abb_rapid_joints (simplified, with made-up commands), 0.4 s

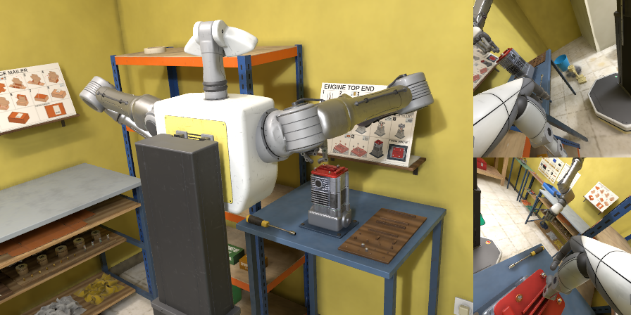R joints 88 44 -98 85 -42 50 103, 563 -4 260, 0 0 -100, -35 94 0, 4, tips 17 36 123, 19 65 124, 7 47 80, -11 44 72. L joints 17 102 -67 141 81 -16 -36, 311 360 117, 0 0 -100, -30 95 0, 74, tips 9 10 133, 16 -112 134, 6 -47 81, -11 -43 72. Torso joints 873. Base. Camera -827 -788 817, 73 61 -31, 62 -78 -8
T_ROB_R: MoveAbsJ [87.7,44.0,-98.0,85.0,-41.7,50.3,103.3], v10, fine, tool0;
T_ROB_R: g_MoveTo 3.8;
T_ROB_R: Set_thumb [17.2,36.1,122.6];
T_ROB_R: Set_index [18.8,65.5,124.0];
T_ROB_R: Set_middle [6.9,46.6,80.1];
T_ROB_R: Set_ring [-10.8,43.6,71.5];
T_ROB_L: MoveAbsJ [17.1,102.2,-67.1,141.2,81.0,-15.8,-36.2], v10, fine, tool0;
T_ROB_L: g_MoveTo 73.6;
T_ROB_L: Set_thumb [8.7,10.2,133.0];
T_ROB_L: Set_index [16.4,-112.5,134.2];
T_ROB_L: Set_middle [6.2,-46.8,80.7];
T_ROB_L: Set_ring [-10.7,-43.4,71.9];
Set_torso [873.0];
Set_base [0.0,0.0,0.0];

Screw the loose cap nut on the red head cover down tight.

T_ROB_R: MoveAbsJ [86.4,42.3,-97.1,82.6,-41.5,55.8,95.7], v30, fine, tool0;
T_ROB_R: g_MoveTo 4.1;
T_ROB_R: Set_thumb [17.0,36.0,122.6];
T_ROB_R: Set_index [18.7,65.2,124.0];
T_ROB_R: Set_middle [6.9,46.8,80.3];
T_ROB_R: Set_ring [-10.7,43.6,70.9];
T_ROB_L: MoveAbsJ [17.1,102.2,-67.1,141.2,81.1,-15.7,-36.2], v10, fine, tool0;
T_ROB_L: g_MoveTo 73.9;
T_ROB_L: Set_thumb [8.8,10.4,133.3];
T_ROB_L: Set_index [16.6,-112.6,134.2];
T_ROB_L: Set_ring [-10.7,-43.4,71.8];
